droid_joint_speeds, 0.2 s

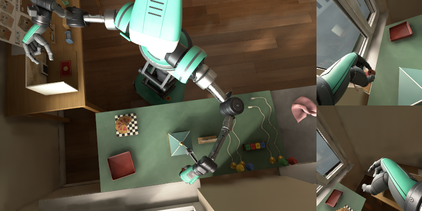R joints 90 56 -19 107 70 -103 83, 495 -278 1317, 43 60 -68, 82 -57 1, 28, tips 15 17 125, 15 76 125, 6 44 74, -10 40 66, -21 39 60. L joints 9 78 15 89 85 -68 -9, 500 528 969, 0 -4 -100, -100 9 0, 7, tips 15 -31 124, 16 -62 125, 7 -45 62, -10 -43 56, -22 -42 51. Torso joints 224. Base. Camera 447 308 2022, -14 -12 -98, -62 78 0

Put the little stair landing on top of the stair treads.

[-0.02, 0.03, 0.03, 0.01, 0.02, 0.00, -0.01, 0.72, 0.000, 0.000, 0.000, 0.000, 0.000, 0.000, 0.000, 0.000, 0.000, 0.000, 0.000, 0.000, 0.000, 0.000, 0.000, -0.05, -0.03, 0.09, 0.04, -0.04, -0.03, 0.02, 1.00, 0.000, 0.000, 0.000, 0.000, 0.000, 0.000, 0.000, 0.000, 0.000, 0.000, 0.000, 0.000, 0.000, 0.000, 0.000, 0.000, -0.004, -0.009, 0.02]
